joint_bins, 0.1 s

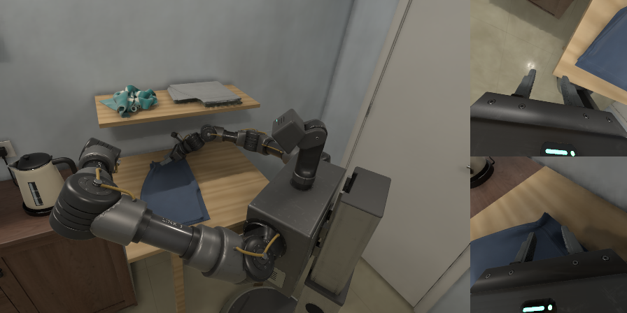R joints 76 24 -69 68 -44 -20 -96, 794 -129 859, 68 40 -61, 51 -86 0, 50. L joints 128 36 -126 93 -77 29 -57, 547 347 949, 0 0 -100, -30 -95 0, 50. Torso joints 589. Base. Camera -84 621 1623, 43 -72 -54, -83 -55 7

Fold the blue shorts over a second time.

127 133 129 132 128 128 129 117 128 127 128 128 128 128 129 116 128 128 128 131
